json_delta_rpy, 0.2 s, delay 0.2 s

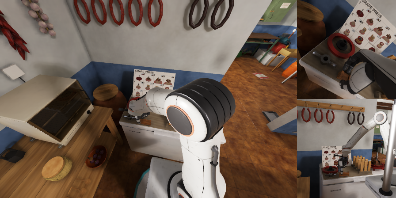R 455 336 913, -14 0 -99, 99 -2 -14, 37, tips 21 37 177, 34 95 178, 9 96 178, -14 57 94, -30 56 84. Base. Head 12 46. Camera 20 174 1636, 68 14 -72, 20 -98 0

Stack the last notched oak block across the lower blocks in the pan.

{"arm": {"position": {"x": -0.5, "y": 0.5, "z": -1.8}, "grip": 0.28}}
